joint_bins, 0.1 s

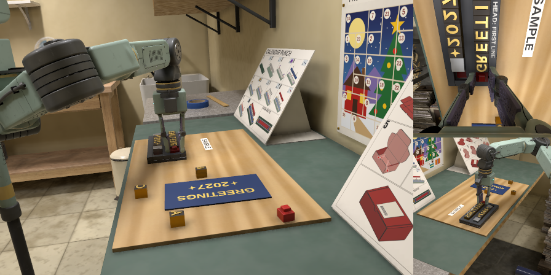R joints 58 105 -79 125 -71 90 -22, 603 48 906, 0 0 -100, 100 -1 0, 25. Torso joints 618. Camera 584 -831 1177, 12 95 -28, 99 -14 -7

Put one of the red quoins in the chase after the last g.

128 128 128 128 128 128 128 74 128
